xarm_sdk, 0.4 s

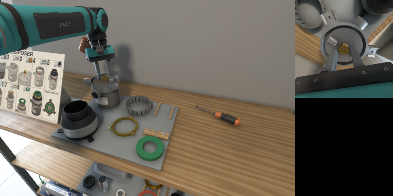R 818 11 169, 0 0 -100, -74 67 0, 34. Base. Camera 257 -358 461, 80 23 -55, 28 -96 0
arm.set_servo_cartesian([817.6, 11.1, 169.1, -179.8, 0.0, -132.2])
arm.set_gripper_position(261)
base.move(0.0, 0.0, 0.0)

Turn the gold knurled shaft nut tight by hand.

arm.set_servo_cartesian([817.5, 10.6, 157.4, -180.0, 0.2, -103.3])
arm.set_gripper_position(0)
